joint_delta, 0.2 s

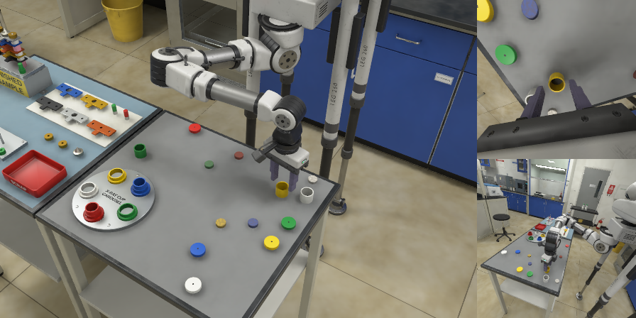R joints 32 99 -83 125 -79 90 -76, 571 203 48, 0 1 -100, -18 -98 -1, 48. Torso joints 521. Base. Camera 1393 579 972, -62 -39 -69, -53 85 0

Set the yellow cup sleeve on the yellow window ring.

R500492485504485492501500 B500500500
